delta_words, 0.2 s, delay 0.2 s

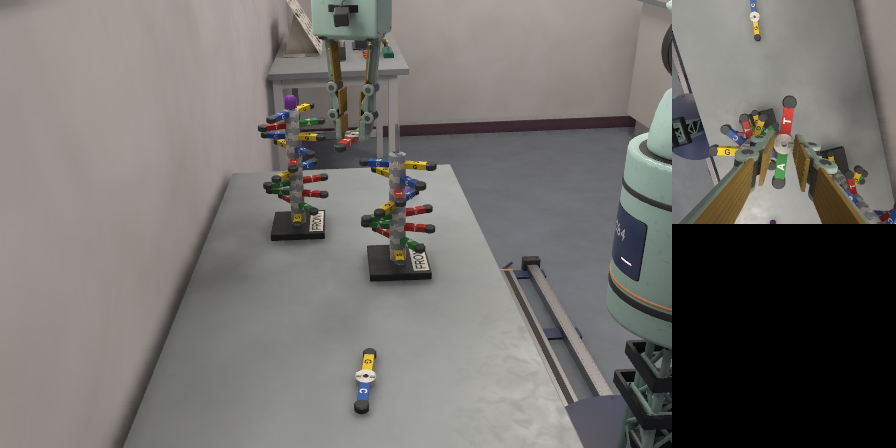R 17 343 1187, -2 100 0, -92 -2 38, 31. Camera 645, -2 41 91, 100 4 0

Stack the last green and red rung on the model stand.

R right 45 up 30 away 10 cw 18 tipright 1 close 11
